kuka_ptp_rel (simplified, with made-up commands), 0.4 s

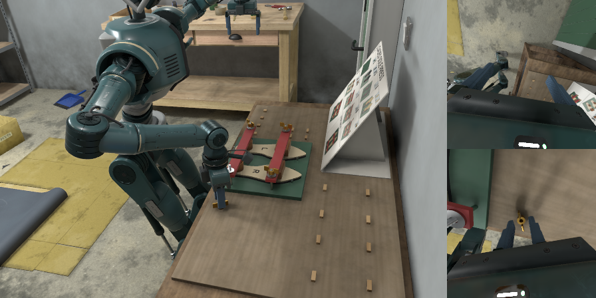R joints 62 89 -82 124 -103 74 16, 313 -380 41, 0 0 -100, 38 -93 0, 30. L joints 97 88 -67 120 -74 116 118, 306 401 287, 0 1 -100, 99 -12 -1, 110. Torso joints 424. Base. Camera 507 -1203 730, -17 83 -53, 99 15 -8

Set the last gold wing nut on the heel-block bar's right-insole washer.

R: PTP_REL {A1 -1.95, A2 -1.16, A3 -1.35, A4 -1.25, A5 -2.13, A6 -2.57, A7 0.54}
L: PTP_REL {A1 -0.01, A2 -0.12, A3 -0.01, A4 -0.05, A5 -0.02, A6 0.02, A7 0.07}
